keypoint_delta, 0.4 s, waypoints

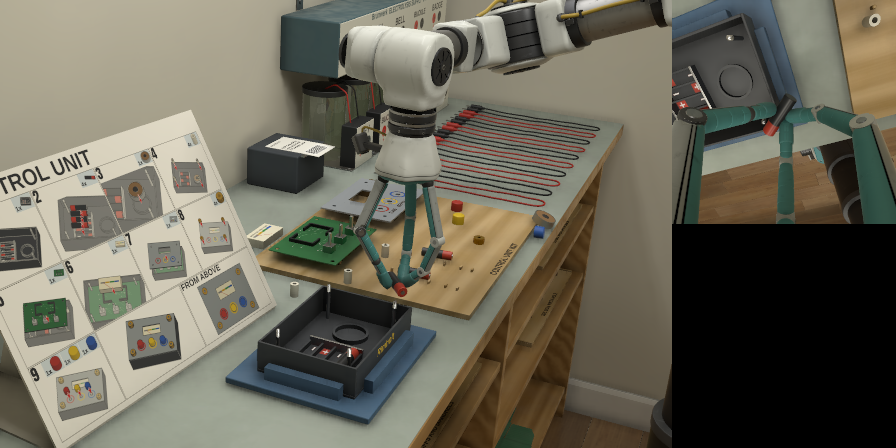R 108 532 1130, -1 100 -3, 95 1 30, 8, tips 0 -15 199, 4 6 197, -6 6 197. Base. Camera 616, 2 37 93, 100 -5 0

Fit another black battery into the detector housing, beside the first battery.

R430497407504499509488499478t500512496i491491495m507493497 B500500500
